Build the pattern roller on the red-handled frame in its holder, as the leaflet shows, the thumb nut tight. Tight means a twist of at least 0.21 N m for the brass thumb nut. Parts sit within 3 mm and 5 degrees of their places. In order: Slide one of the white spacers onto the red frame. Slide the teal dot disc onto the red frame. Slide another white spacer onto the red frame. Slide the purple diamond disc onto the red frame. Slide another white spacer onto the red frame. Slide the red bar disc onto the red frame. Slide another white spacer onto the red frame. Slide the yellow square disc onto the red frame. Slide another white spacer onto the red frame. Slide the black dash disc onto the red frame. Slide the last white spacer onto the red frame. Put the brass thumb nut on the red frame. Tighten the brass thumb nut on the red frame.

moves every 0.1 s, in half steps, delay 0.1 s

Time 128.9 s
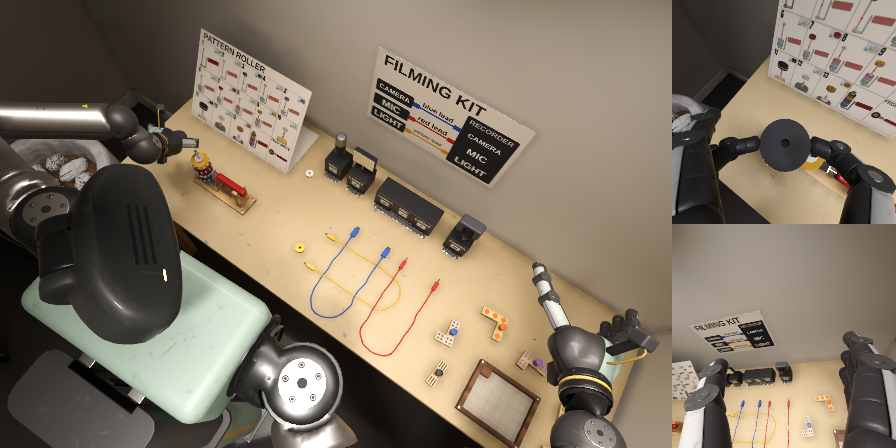C567 R603657283538539584586520453126t500425645i523574647m500574647r477574647e529658169 L400755416501577564599508489049t500535634i523423645m500468631r477418644e328669365

L531518487500510500500
L514514493500506498500e508496506
L502508496e502494500
L498502500e498498496
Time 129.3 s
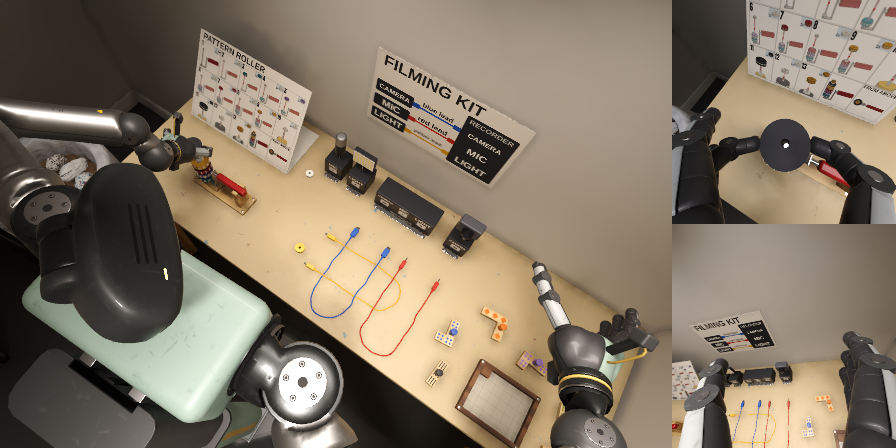C567 R603657283538539584586520453126t500425645i523574647m500574647r477574647e529658169 L408759414506577564598508481049t500535634i523423645m500469631r477418644e332670369

Lt500493496m500508498r500501500e498500496
hold
Lt500494497r500502501
Lm500509498r500503501
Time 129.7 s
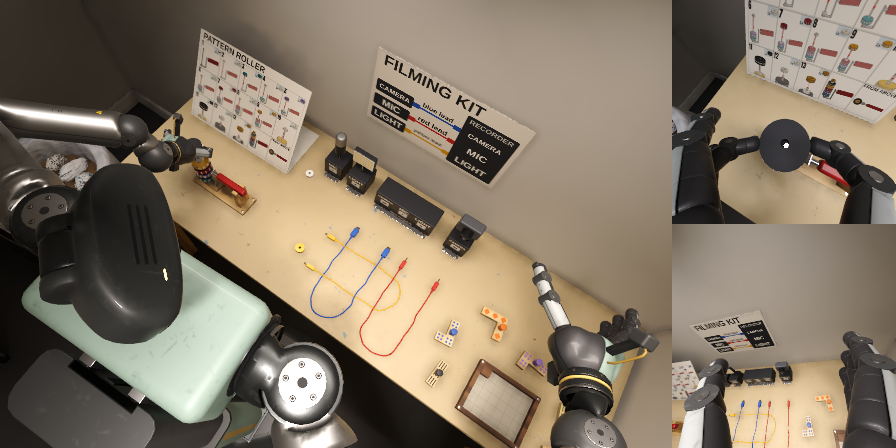C567 R603657283538539584586520453126t500425645i523574647m500574647r477574647e529658169 L408760414507577564598508481049t500535633i523423645m500468631r477419644e332670369

hold
L500498498
L502502496500500496500
L500506496502500494500
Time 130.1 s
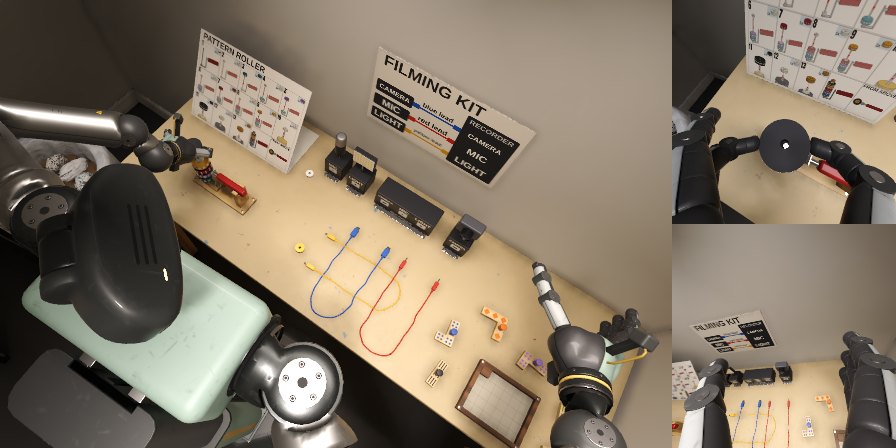C567 R603657283538539584586520453126t500425645i523574647m500574647r477574647e529658169 L408760414507577564598507480049t500535633i523423645m500468632r477422645e332670369

L498508496502500494500
L498510496
L498508498
L498508500
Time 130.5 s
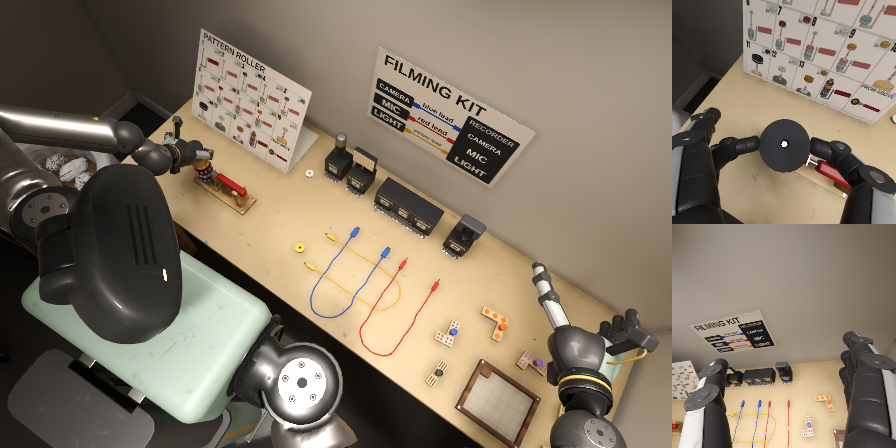C567 R602657283538539584586520453126t500425645i523574647m500574647r477574647e529658169 L408762413509576564598505481049t500535633i523423645m500468632r477422645e330670366

hold
hold
hold
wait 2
L500506498
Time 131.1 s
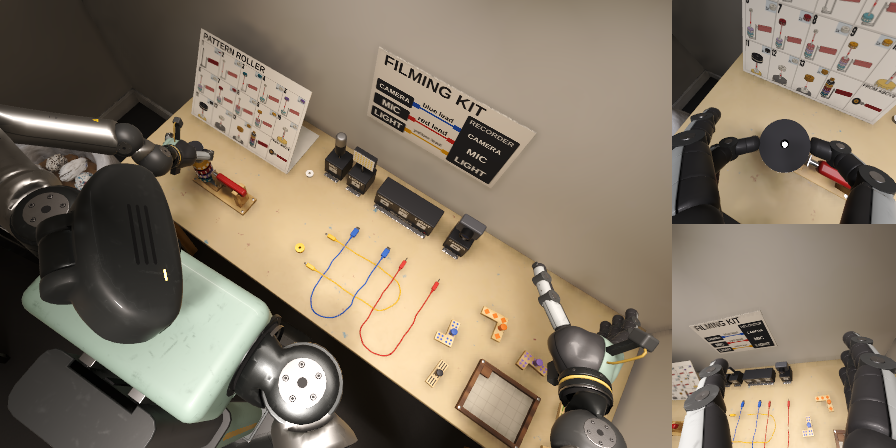C567 R603657283538539584586520453126t500425645i523574647m500574647r477574647e529658169 L408763413509576564598504481049t500535633i523423645m500468632r477422645e330671366

L500514498
L498526498
L498534498t500495498m500507498
L500528498t500499500m500502500
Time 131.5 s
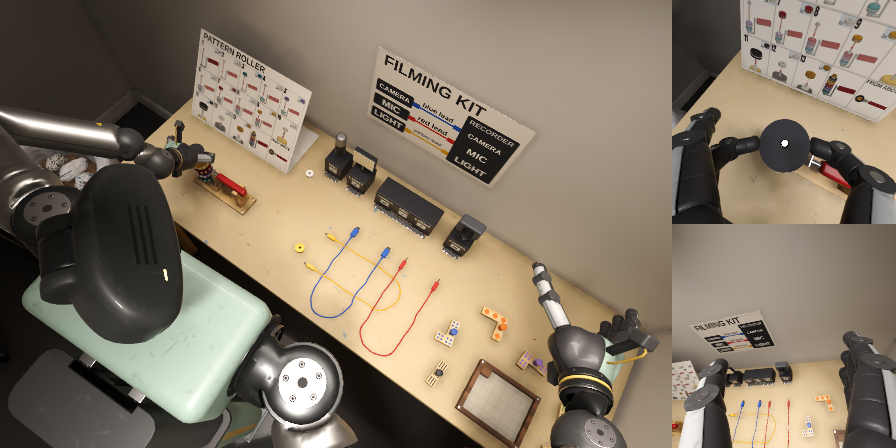C567 R603657283538539584586520453126t500425645i523574647m500574647r477574647e529658169 L408767413509576564598505481049t500535633i523423645m500468632r477422645e330672367

L500514498t500500501m500500501
L498506498t500501501m500500501
Lm500500502
Lt500501501m500499502
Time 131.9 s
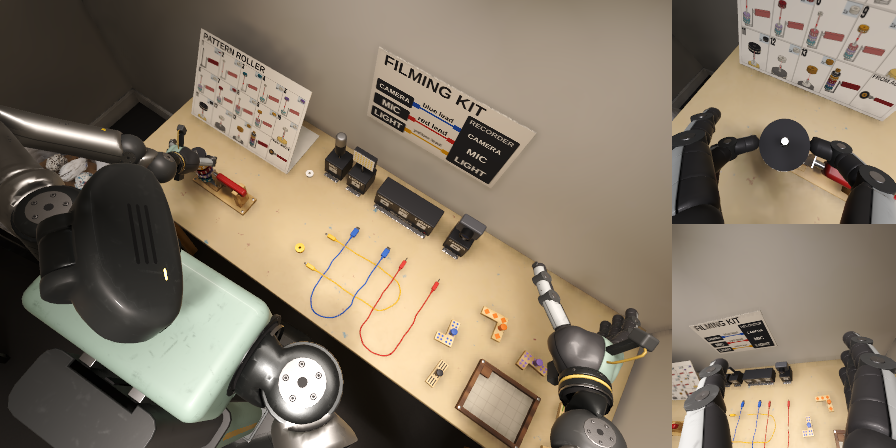C567 R603657283538539584586520453126t500425645i523574647m500574647r477574647e529658169 L408771413509576564598505480052t500536634i523423645m500467633r477422645e331673368

Lt500503505m500497505
Lt500509509i500492496m500493510r500492496
Lt500505507i500484491r500484491
Li500483490m500496505r500483490
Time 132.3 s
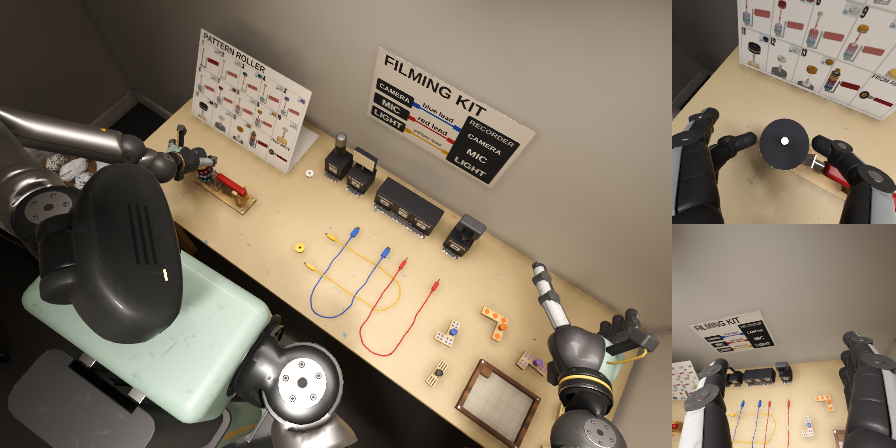C567 R603657283538539584586520453126t500425645i523574647m500574647r477574647e529658169 L408771413509576565598505480064t500542640i523419643m500461641r477418643e331673368

L497488486t500499500i500485490m500499501r500485490
L493478472i500490492r500490492
L500474466498496500500i500493494r500494495
L509478466496490500500t500500499r500496497
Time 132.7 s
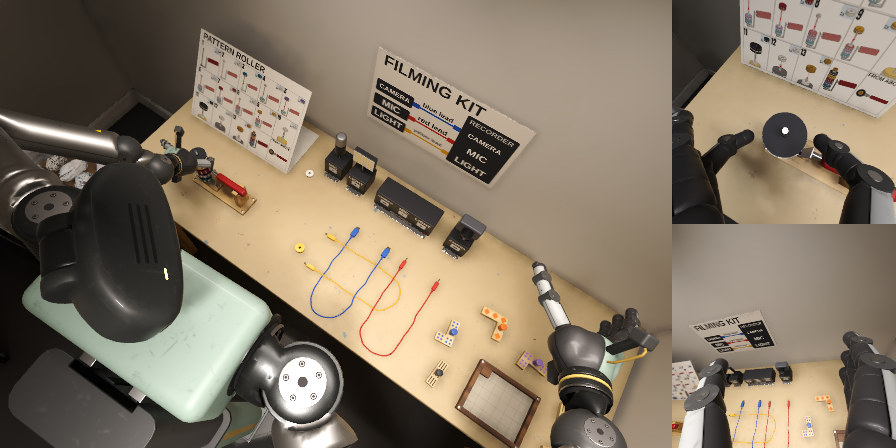C567 R603657283538539584586520453126t500425645i523574647m500574647r477574647e529658169 L407768410509576564598504481067t500543642i523401632m500458644r477401632e330672366

L515480471496488502500i500497498
L515480475494488502500r500499499
L515480479494486502500t500499498m500501498
L527488489492480500500t500495493m500505493e624494590
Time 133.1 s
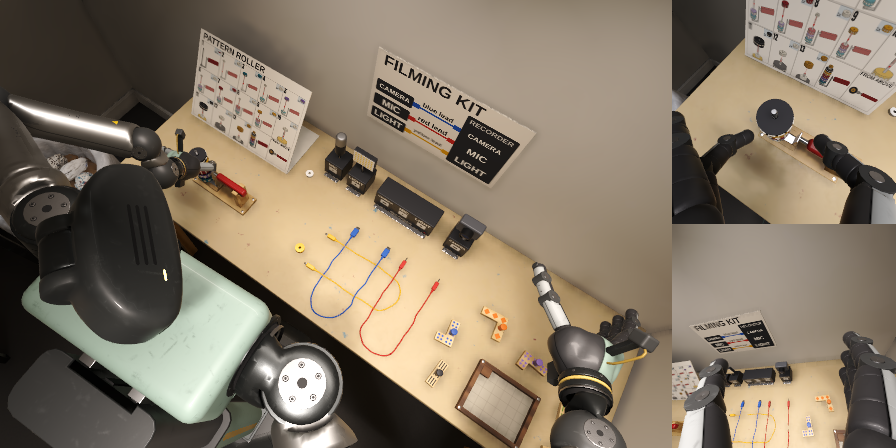C567 R603657283538539584586520452126t500425645i523574647m500574647r477574647e529658169 L411763403504578562599503489067t500543641i523397629m500459643r477398630e338673374

L538494506490474502500t500492489m500508489e656460597
L541496516490470504500t500490489m500509489e657442579
L547496518488468503500t500491493m500509494e640442552
L563500517484460499500m500504497e639444536
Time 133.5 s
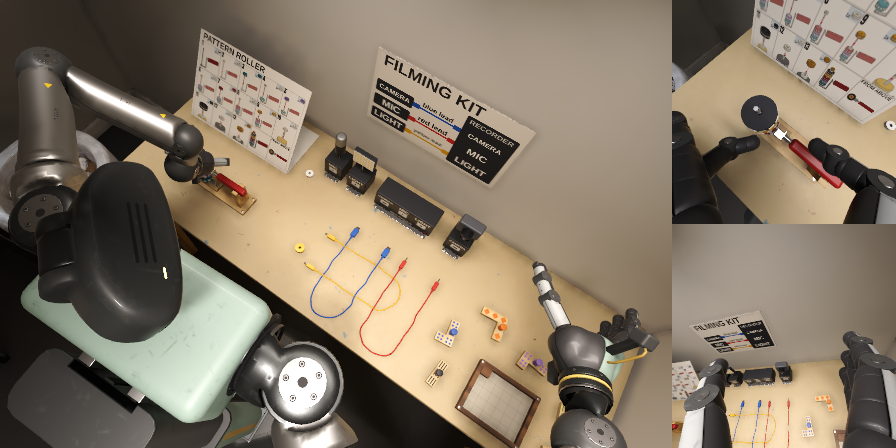C567 R603657283538539584586520452126t500425645i523574647m500574647r477574647e529657169 L419762404494583556600503507047t500533631i523397629m500469632r477398629e365667391

L579500520480450497500m500503499e639442522
L589496522478446495500t500497501m500504500e632440508
L589498520480448491500t500506506i500501501m500504499r500501501e604460499
L587496520483450487500t500498501i500501500m500502500r500499500e578490495
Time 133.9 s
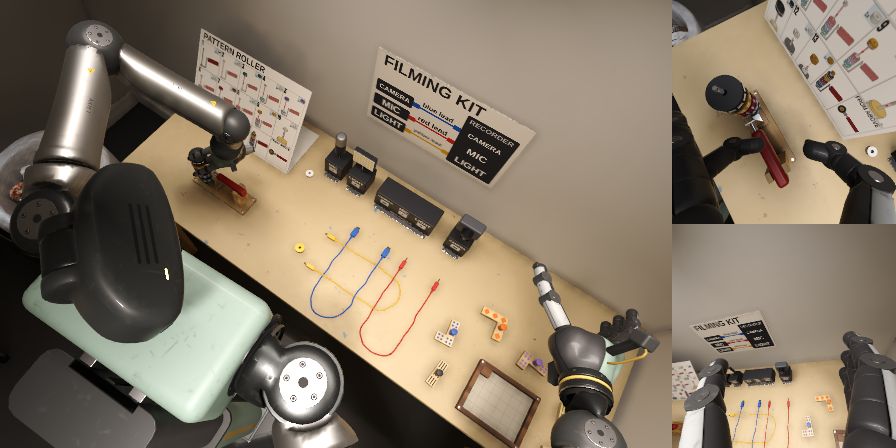C567 R603657283538539584586520452126t500425645i523574647m500574647r477574647e529658169 L437762408479590539591503542037t500528629i523397629m500473631r477398629e394655396

L585494522483448485500
L585494522483448485500i500499499
L585494520485448483500i500498498e562504491
L585496520487450481500e559502489
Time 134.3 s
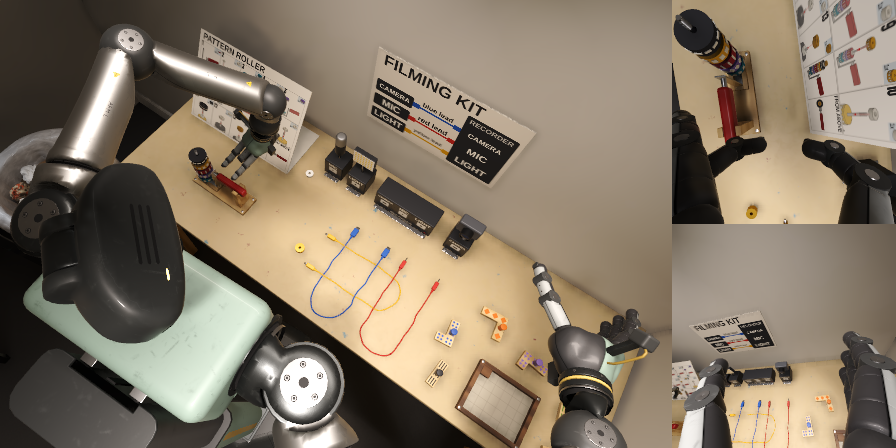C567 R603657283538539584586520452126t500425645i523574647m500574647r477574647e529658169 L456762413478596518568502573035t500528629i523401632m500475630r477398630e409655395

L587500522489448479500i500496496
L583516520491450480500i500496496
L579536520493452480500
L559570515497462484500
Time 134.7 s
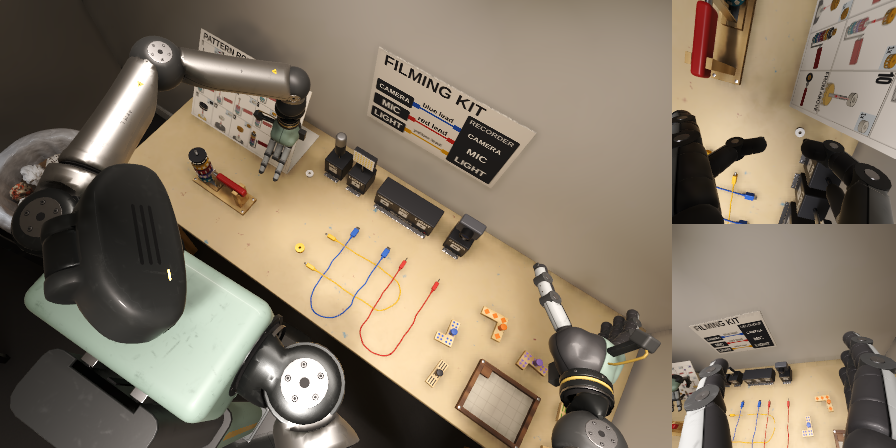C567 R603657283538539584586520452126t500425645i523574647m500574647r477574647e529658169 L476764417488599504536501593035t500527629i523401632m500475630r477398630e421659393

L546598512499472486500
L536610510501478488500
L530610507500482490500
L522596503500486492500
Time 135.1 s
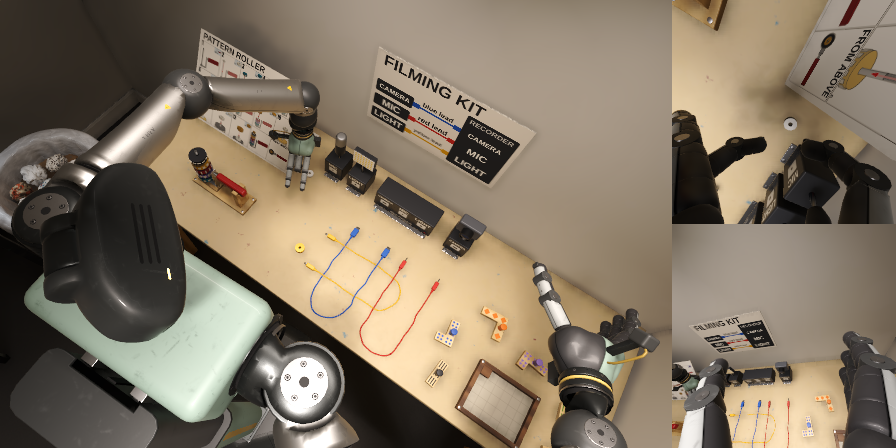C567 R603657283538539584586520452126t500425645i523574647m500574647r477574647e529658169 L486785420496600500514501599035t500527629i523401633m500475630r477398630e431675389

L514580503502490494500
L508558502502492496500
L506538500
L502520500
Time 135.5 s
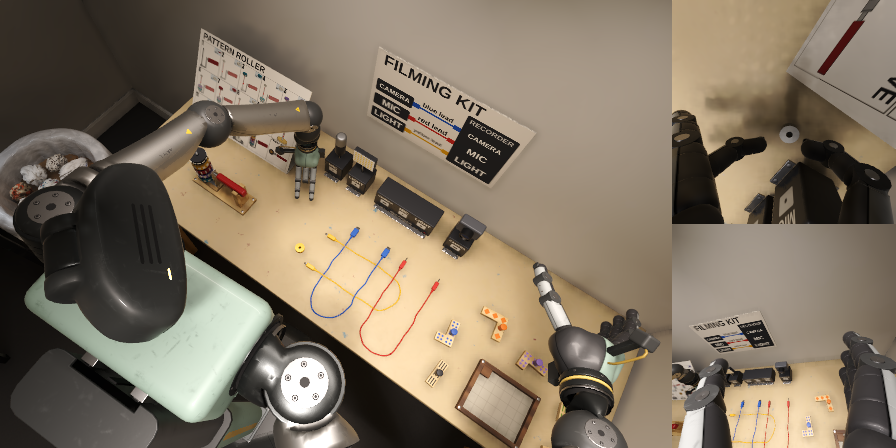C567 R603657283538539584586520452126t500425645i523574647m500574647r477574647e529658169 L490800420499600499507501600035t500527629i523401633m500475630r477398630e439689381

L498510500
L496502500
hold
hold
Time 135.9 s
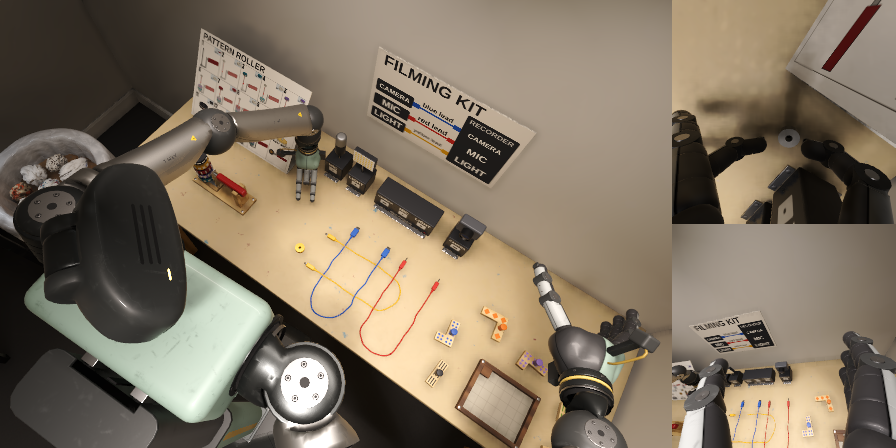C567 R603657283538539584586520453126t500425645i523574647m500574647r477574647e529658169 L490803420500600500507500600035t500527629i523401633m500475630r477398630e441692379

hold
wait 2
L496498498
L494498498
hold
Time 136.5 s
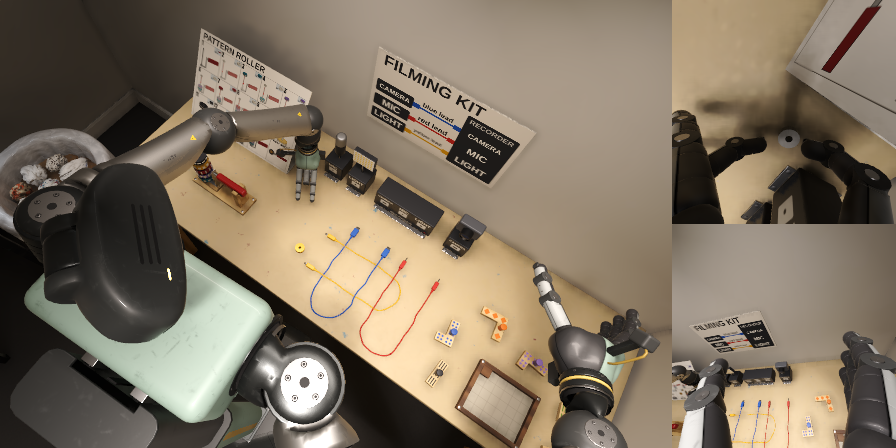C567 R603657283538539584586520453126t500425645i523574647m500574647r477574647e529658169 L490803420500600500507500600035t500527629i523401633m500475630r477398630e441692379

hold
hold
L500502500
L502504504
L502508504
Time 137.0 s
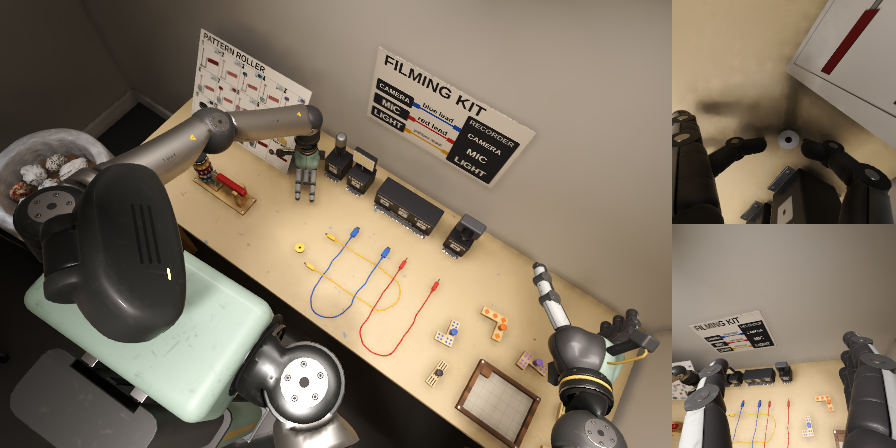C567 R603657283538539584586520453126t500425645i523574647m500574647r477574647e529658169 L490803421500600500507500600035t500527629i523401633m500475630r477398630e441692378

L500510502t500499500m500501500r500499499
L498510500t500495500m500505500
L498508500t500492500m500508500
L498506498t500489500m500511500
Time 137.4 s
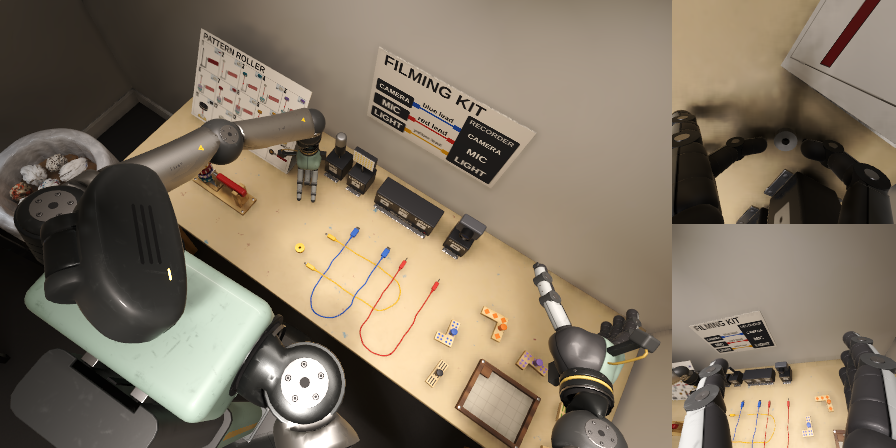C567 R603657283538539584586520453126t500425645i523574647m500574647r477574647e529658169 L491805421500600500507500600032t500526629i523401633m500476630r477399631e445696374

Lt500500499i500497497m500502499r500499499
L496500498t500499498i500499499m500503498r500501501
Li500501501r500503502
Lt500498499i500501501m500504499r500504503
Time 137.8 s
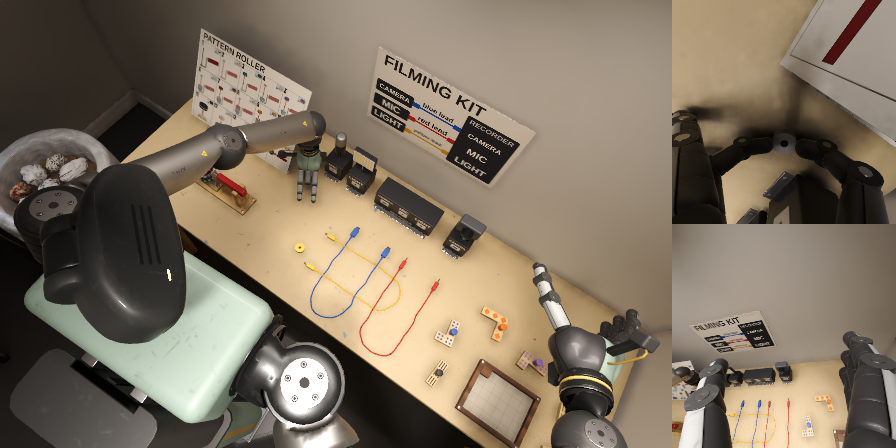C567 R603657283538539584586520453126t500425645i523574647m500574647r477574647e529658169 L491806422500600500507500600022t500521629i523402633m500481630r477400631e447697372

Lt500498499i500501501r500503503
Lt500497499m500504499r500506504
Li500502501
L496496498m500504499
L496492498m500504499r500505503
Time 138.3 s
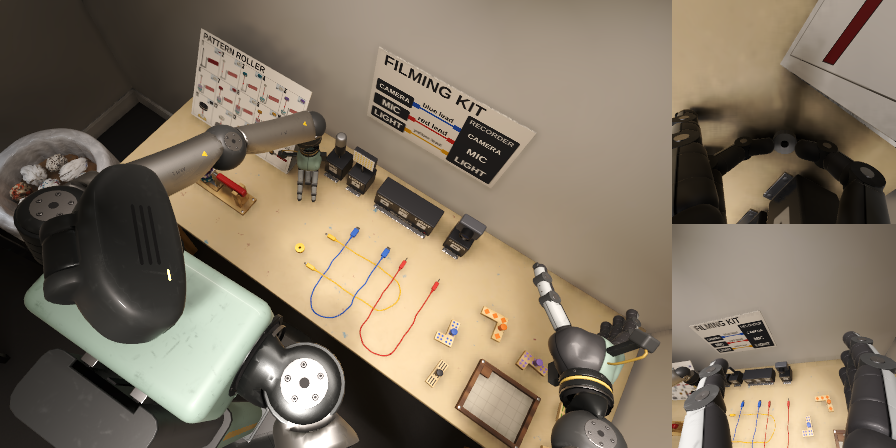C567 R603657283538539584586520453126t500425645i523574647m500574647r477574647e529658169 L491806421500600500507500600020t500520628i523405636m500483630r477406636e447697372

L494480500t500497499i500504503m500505498r500505503
L494462498t500496499i500507504m500506498r500505503
L488434497500504500500i500507504m500507497r500505503
L478400495500510500500t500495498i500507504m500508497r500505503
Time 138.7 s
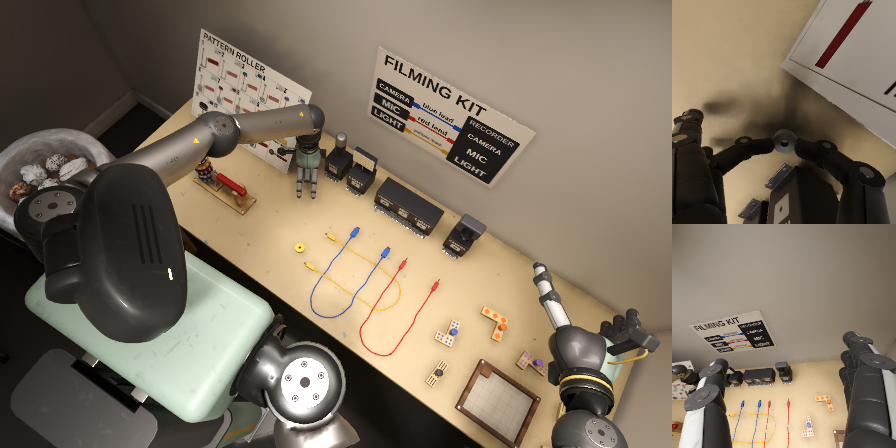C567 R603657283538539584586520453126t500425645i523574647m500574647r477574647e529658169 L491801421499600500507500600020t500520629i523410639m500483630r477412639e443693377

L468380495500514498500t500494498i500507504r500506503e417422564
L462376494500518500500r500506503e422422547
L454380492498524500500i500507503m500508496r500505503
L446390490498528500500
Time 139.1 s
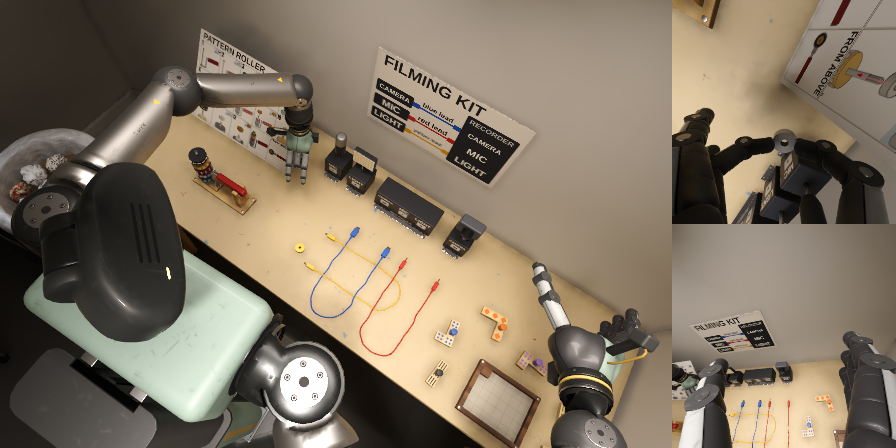C567 R603657283538539584586520453126t500425645i523574647m500574647r477574647e529658169 L484776421500600501519499598019t500520629i523418643m500483631r477418643e425676391

Re504496502 L426408489498538502500i500503502r500503502e417428522
L405444484498550502500e405444516
L391470483498556500500e395460509
L385480483498560502500
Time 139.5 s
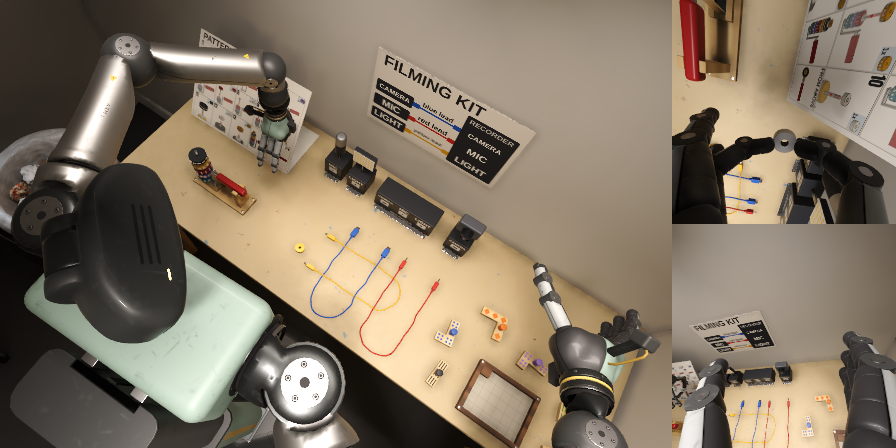C567 R603657283538539584586520453126t500425645i523574647m500574647r477574647e529658169 L468760418500600501549499587019t500520629i523421645m500483631r477422645e406661396

L387482483498560502500
L389484481498558500500
L393482483498558500500
L393480483500558500500
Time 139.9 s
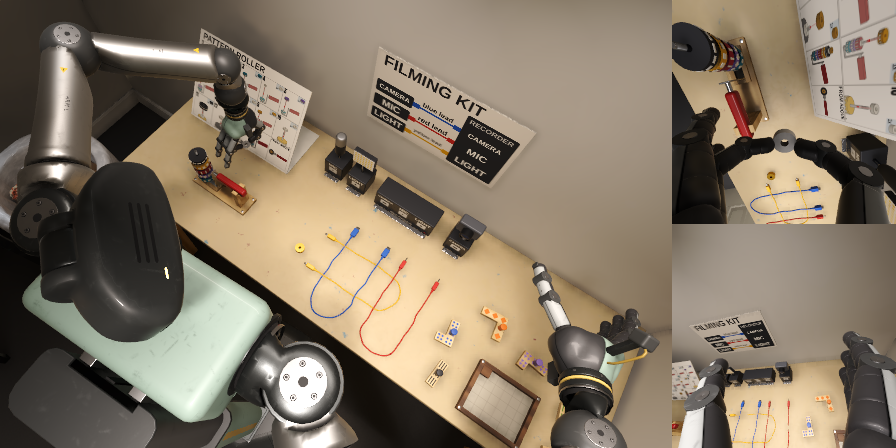C567 R603657283538539584586520453126t500425645i523574647m500574647r477574647e529658169 L444756414500600500582500558019t500520629i523422645m500483631r477422645e382655395

L389484483500560500500
L389492483500560502500
L397504483500554502500
L415516486500546500500
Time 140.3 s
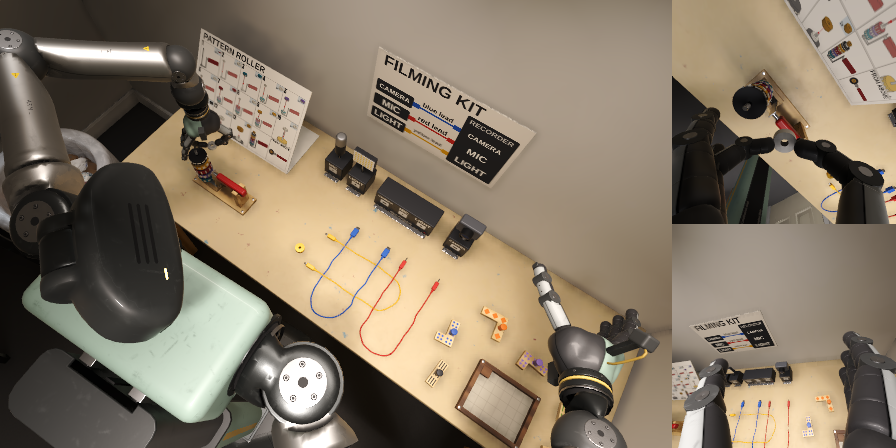C567 R603657283538539584586520453126t500425645i523574647m500574647r477574647e529658169 L420753411500600501599500517019t500520629i523422645m500483631r477422645e359654388

L436524489498534500500e455510474
L460526494498522502500
L478522497500512502500
L490514498
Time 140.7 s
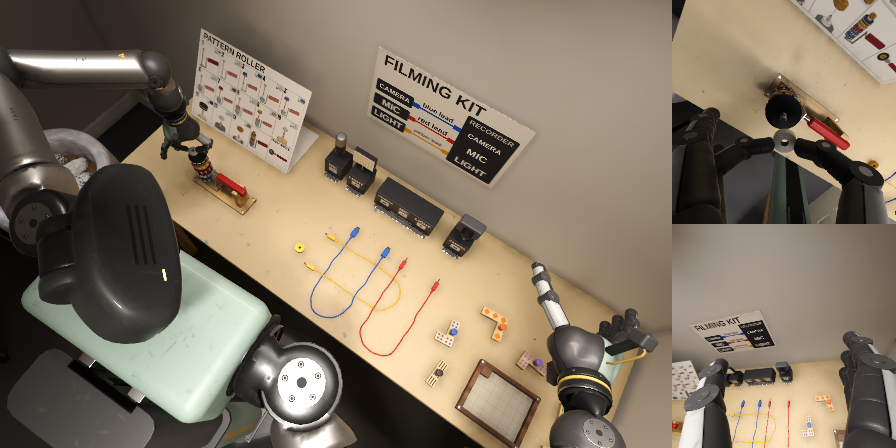C567 R602657283538539584586520453126t500425645i523574647m500574647r477574647e529658169 L408759409500600500600500495019t500520629i523422645m500483631r477422645e348656382

L496506496500502500500
hold
L498500498
hold
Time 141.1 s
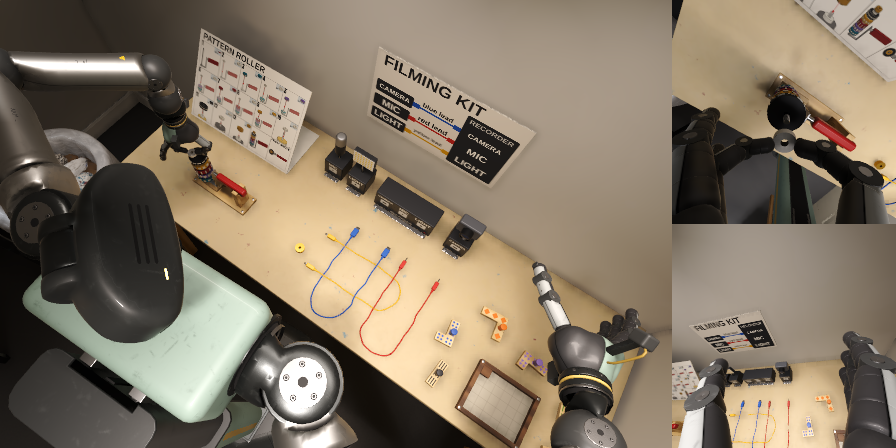C567 R603657283538539584586520453126t500425645i523574647m500574647r477574647e529658169 L408760409500600500600500493019t500520629i523422645m500483631r477422645e348657382

hold
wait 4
L500500498
hold
hold
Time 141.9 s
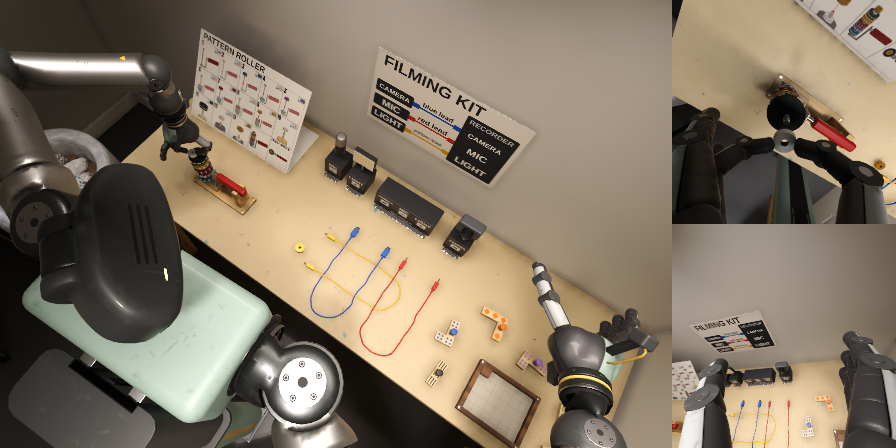C567 R603657283538539584586520453126t500425645i523574647m500574647r477574647e529658169 L408760409500600500600500493019t500520629i523422645m500483631r477422645e348657382

hold
L498498502
L500500504
L500502508
L500504508
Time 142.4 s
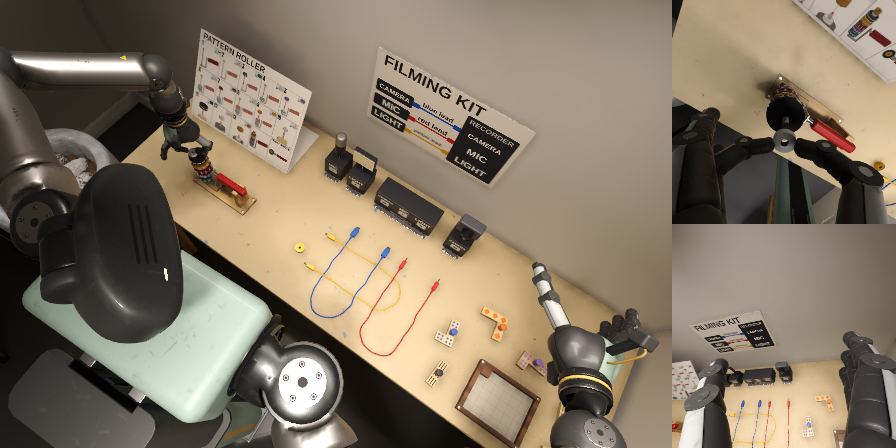C567 R603657283538539584586520453126t500425645i523574647m500574647r477574647e529658169 L408761410500600500600500493019t500520629i523422645m500483631r477422645e348657382

L502504508
L502502508
L500502508
L500504506
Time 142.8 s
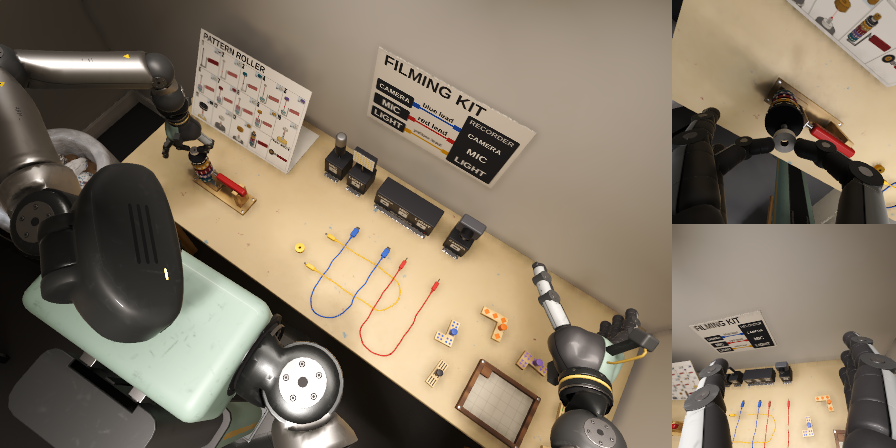C567 R603657283538539584586520453126t500425645i523574647m500574647r477574647e529658169 L408762412499600500600501493019t500520629i523422645m500483631r477422645e350657383

L500506504
L498508500
L498510498
L498510498e496516500
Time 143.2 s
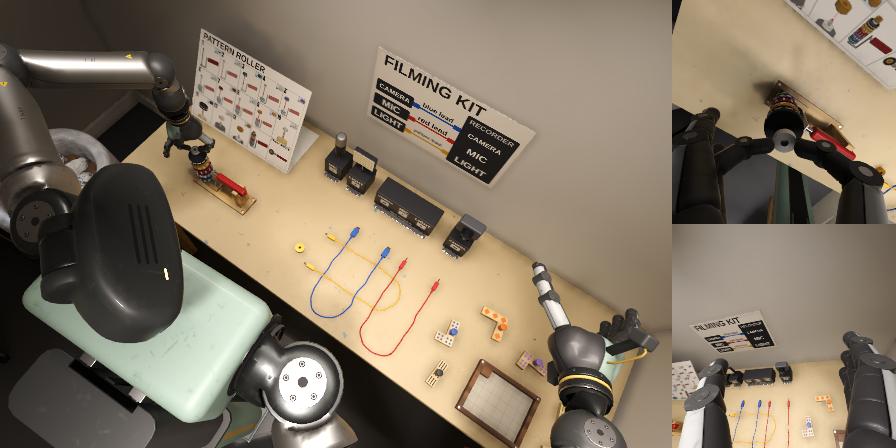C567 R603657283538539584586520453126t500425645i523574647m500574647r477574647e529658169 L408763413499600500600501493019t500520629i523422645m500483630r477422645e351658384

L500508498
hold
hold
hold
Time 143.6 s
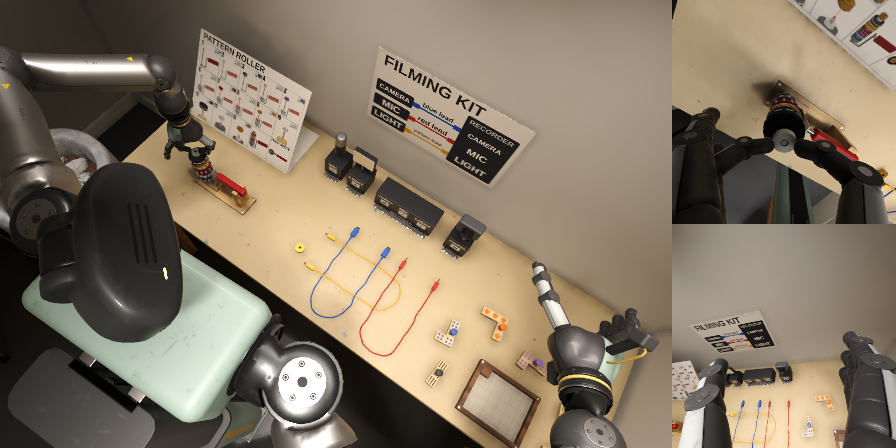C567 R602657283538539584586520453126t500425645i523574647m500574647r477574647e529658169 L408765413499600500600501493019t500520629i523422645m500483630r477422645e350660384

hold
L500510498t500496498m500507497
L498520498t500499499m500502499
L498516498t500501500m500499500
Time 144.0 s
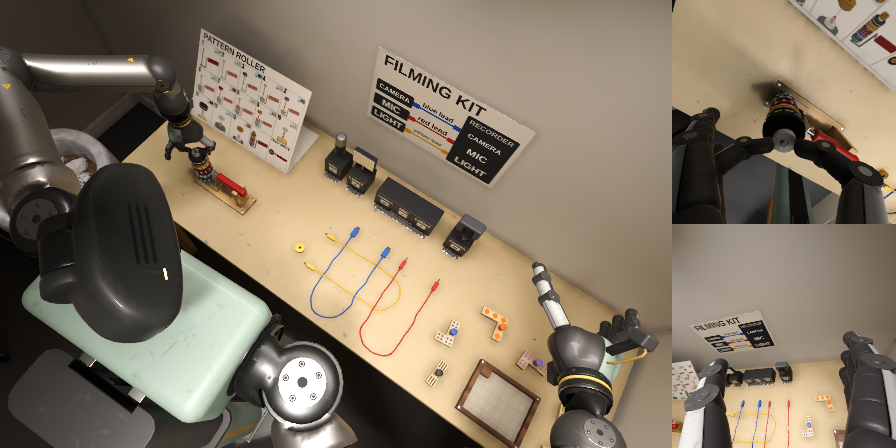C567 R602657283538539584586520453126t500425645i523574647m500574647r477574647e529658169 L408766413500600500600500493019t500519629i523422645m500482631r477422645e351660384

hold
Lt500502500
Lm500498500
Lt500504500m500496500
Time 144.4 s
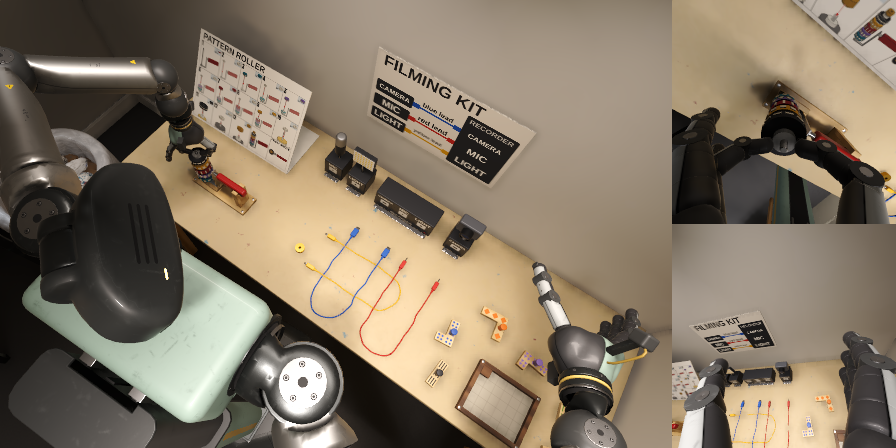C567 R603657283538539584586520453126t500425645i523574647m500574647r477574647e529658169 L408768413499600500600501493021t500520629i523422645m500482630r477422645e351661384

L502482496500498498500t500507500i500492496m500493500r500492496
L508464492500494500500t500506500i500486492r500486492
L535462472500478500500t500504500i500486492m500497500r500482488
L568474445500460500500i500488492r500487491
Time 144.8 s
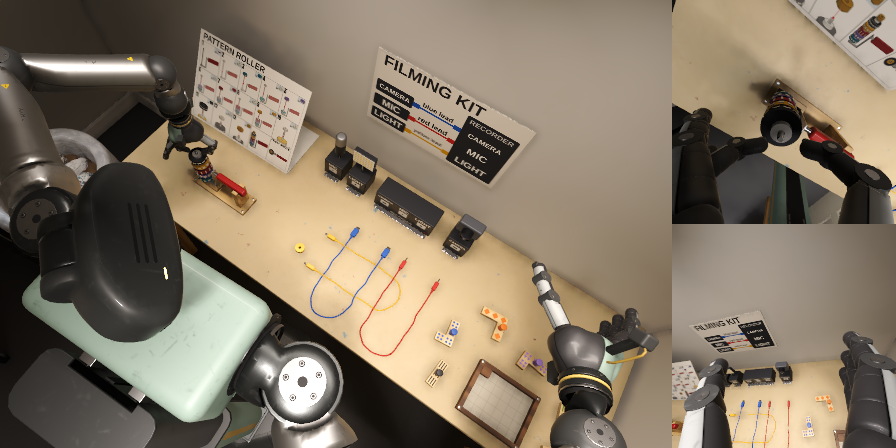C567 R602657283538539584586520453126t500425645i523574647m500574647r477574647e529658169 L410763411500600500600500498033t500526629i523412640m500475630r477412640e350660384

L585498432500450500500i500490493r500489492
L591524430500446500500i500492493e576506537
L591540428500446500500t500502500m500497500r500496496
L591544428500446500500t500502500r500498498
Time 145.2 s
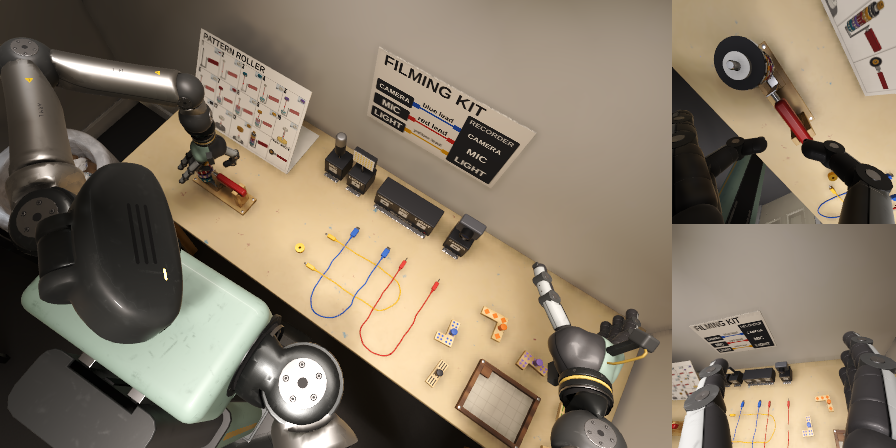C567 R603657283538539584586520452126t500425645i523574647m500574647r477574647e529657169 L429765397500600500594500534035t500527629i523400632m500475631r477399631e362660390

L589546428500446500500i500498498
L587544430500446498500
L585544430500446498500e602538512
L585546432500448498500
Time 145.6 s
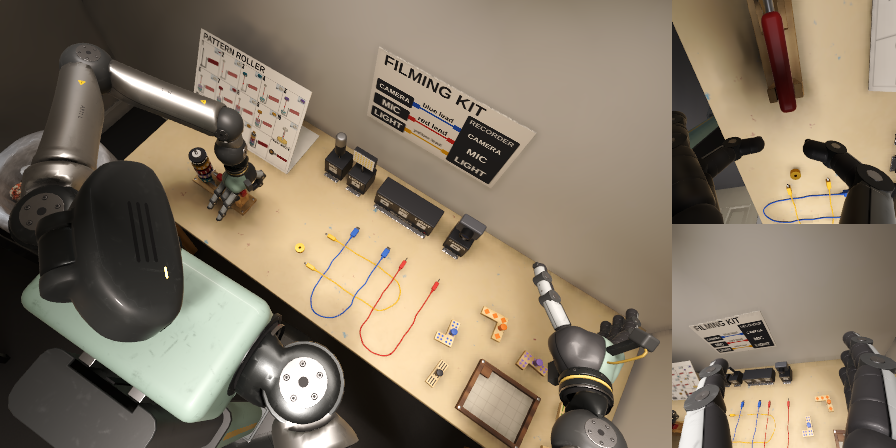C567 R603657283538539584586520452126t500425645i523574647m500574647r477574647e529657169 L449775382500600500573500568039t500529629i523398629m500472631r477397629e383668396

L587546432500448500500
L589548430500446500500
L585550432500448500500
L583554434500448498500
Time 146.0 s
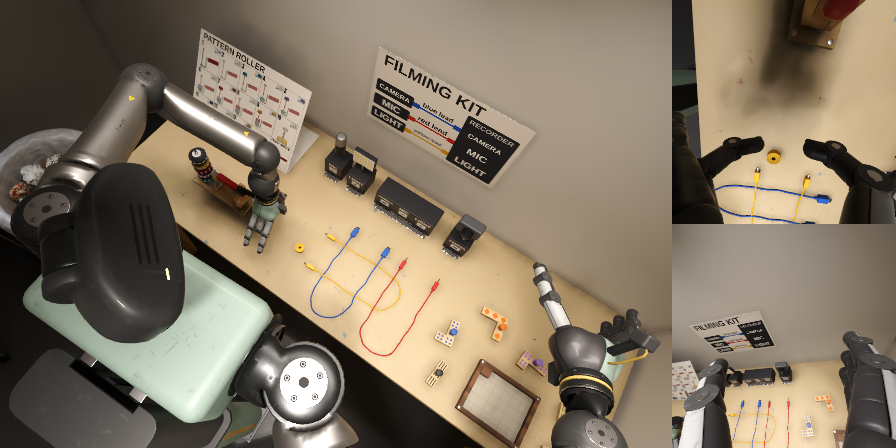C567 R603657283538539584586520452126t500425645i523574647m500574647r477574647e529658169 L469786367499600500541500591039t500529629i523398629m500472631r477397629e407679395

L571552443500456498500
L558550453500464498500
L537540468500476498500
L523530479500486498500
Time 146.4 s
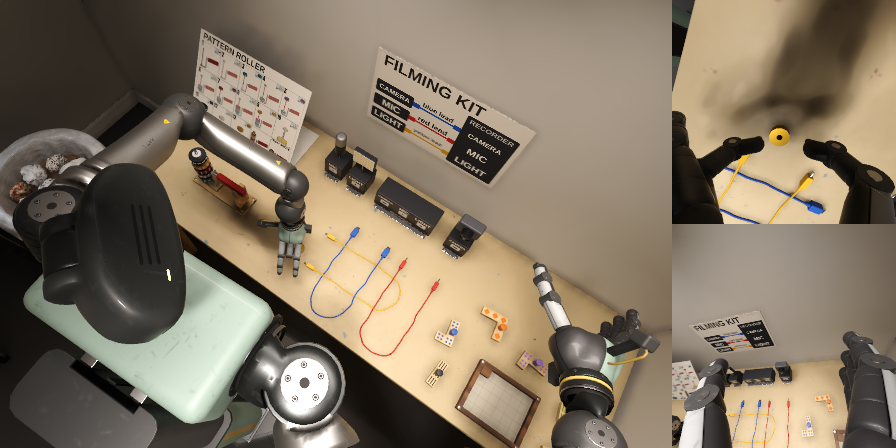C567 R603657283538539584586520452126t500425645i523574647m500574647r477574647e529658169 L483797356499600500511500599039t500529629i523398629m500472631r477397629e425691387

L510520490500492498500e519510489
L500512498
L498504500
hold
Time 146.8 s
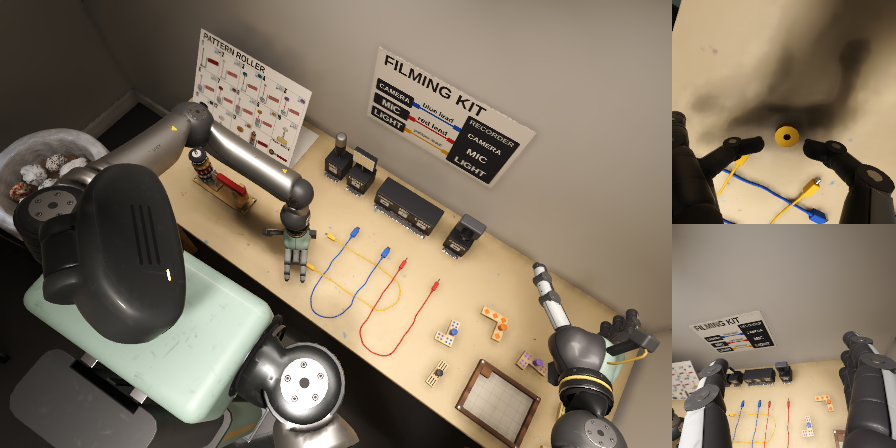C567 R603657283538539584586520453126t500425645i523574647m500574647r477574647e529658169 L486801354500600500506500600039t500529629i523398629m500472631r477397629e429695384

hold
L500504500
L502508502
L502514502
L500518502t500497500m500502500
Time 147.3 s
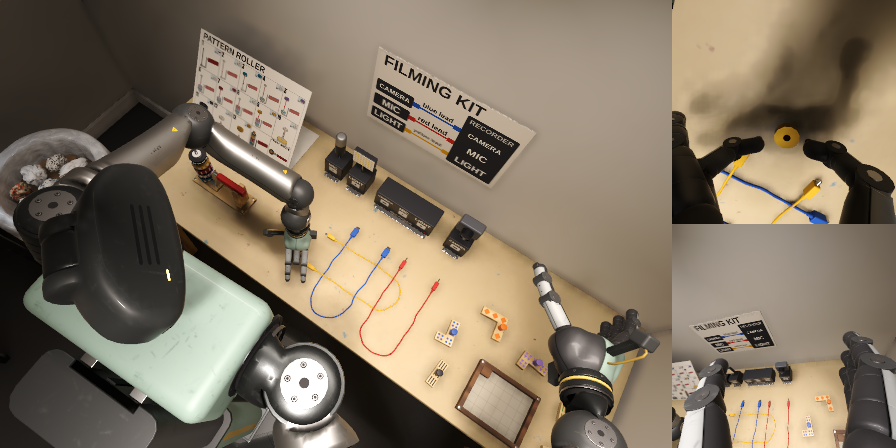C567 R603657283538539584586520453126t500425645i523574647m500574647r477574647e529658169 L486802354500600500506500600039t500529629i523398629m500472631r477397629e429695384

L498518500t500494500m500505500
L498516498t500490500m500509500
L498512500t500489500m500511500
L496506500t500502500m500500499
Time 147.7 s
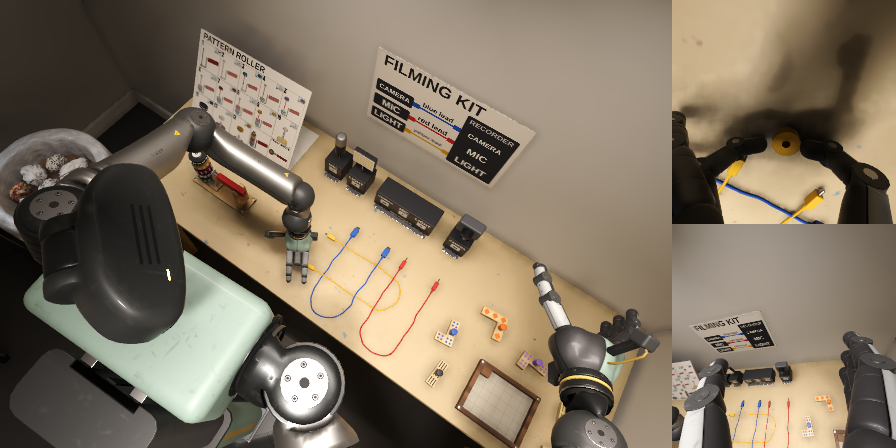C567 R603657283538539584586520453126t500425645i523574647m500574647r477574647e529658169 L487806354500600500507500600030t500524629i523398629m500477631r477397629e430697383

Lt500502499i500503503m500503498r500503503
L496504500t500500498i500506505m500507496r500506505
L498502500t500497497i500506505m500508496r500506505
Lt500494497i500506505m500509497r500506505
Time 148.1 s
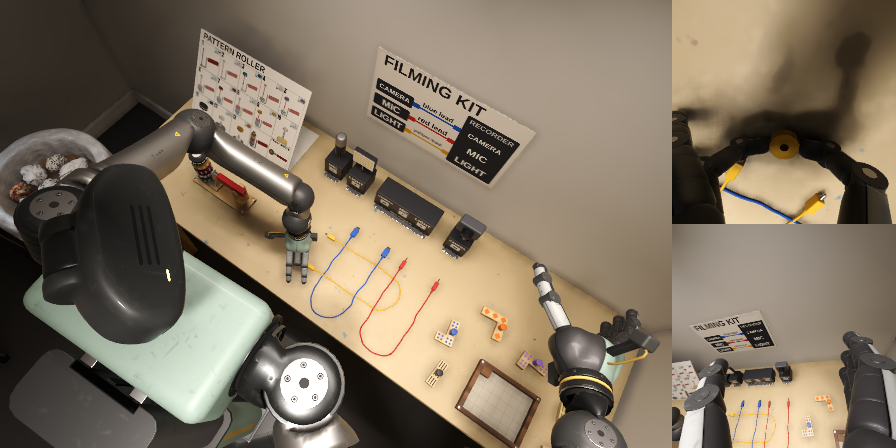C567 R603657283538539584586520453126t500425645i523574647m500574647r477574647e529658169 L486807354500600500507500600026t500524628i523400631m500479629r477400631e429698383

L498498500t500493498i500506505r500506505
L498494500i500506505m500508498r500506505
L498488502i500506505r500506505
L496472502502498500500i500507505m500509497r500507505
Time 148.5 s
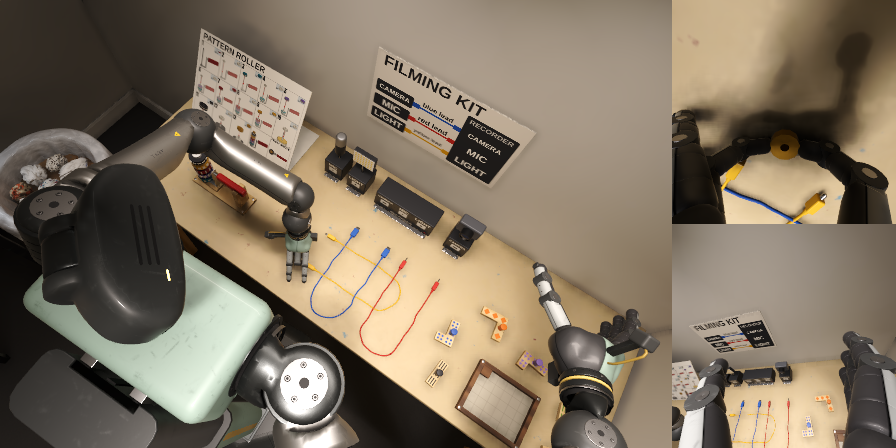C567 R603657283538539584586520453126t500425645i523574647m500574647r477574647e529658169 L487807354500600499507501600025t500522628i523404635m500480630r477404635e429698383

L490454506502494500500m500510496
L469434521500474500500
L444422540500450500500i500503502r500503502
L426426555500434500500e418452540
